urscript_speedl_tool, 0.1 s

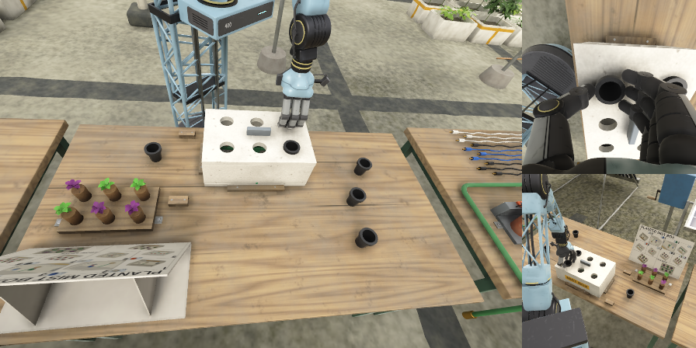R 164 551 657, 1 100 -5, 8 -5 -100, 50, tips 0 -35 176, 30 29 177, 0 38 179, -30 30 177. Camera 716, 10 81 58, 99 -12 0

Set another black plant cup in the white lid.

speedl(in_tool([0.000, 0.000, 0.000, 0.00, 0.00, 0.00]), a=5)
rq_move(196)
set_thumb([0.000, -0.016, 0.002])
set_index([0.000, 0.000, 0.000])
set_middle([0.000, 0.017, 0.002])
set_ring([0.000, 0.000, 0.000])
